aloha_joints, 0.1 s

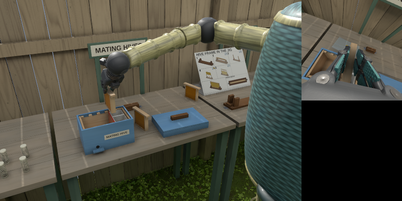R joints 92 10 82 98 44 94 104, 806 159 1128, 71 -19 -68, -25 -97 0, 21. Torso joints 794. Base. Camera -78 685 1553, 67 -60 -44, -67 -74 -2
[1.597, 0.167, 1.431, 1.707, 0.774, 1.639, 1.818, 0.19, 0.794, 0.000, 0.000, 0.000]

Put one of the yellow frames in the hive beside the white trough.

[1.580, 0.092, 1.431, 1.629, 0.783, 1.685, 1.868, 0.14, 0.794, 0.000, 0.000, 0.000]
